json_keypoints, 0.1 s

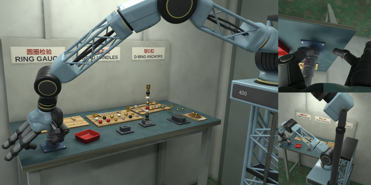R 884 -347 854, 6 -35 -93, 98 17 0, 51, tips 0 -38 160, 30 125 157, 0 36 162, -30 122 159. Base. Camera 975 552 1257, -47 -85 -22, -88 48 3
{"arm": {"points": [875.9, -305.2, 966.2, 848.8, -353.3, 853.9, 918.3, -341.1, 854.1], "thumb": [0.0, -37.9, 160.2], "index": [30.3, 124.5, 157.0], "middle": [0.0, 35.9, 162.1], "ring": [-30.3, 122.0, 159.4]}, "base": [0.0, 0.0, 0.000]}

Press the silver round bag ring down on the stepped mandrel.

{"arm": {"points": [876.3, -303.3, 964.0, 849.1, -351.5, 851.8, 918.8, -339.0, 851.9], "thumb": [0.0, -37.9, 160.4], "index": [30.3, 124.5, 157.3], "middle": [0.0, 36.0, 162.2], "ring": [-30.3, 125.8, 155.6]}}
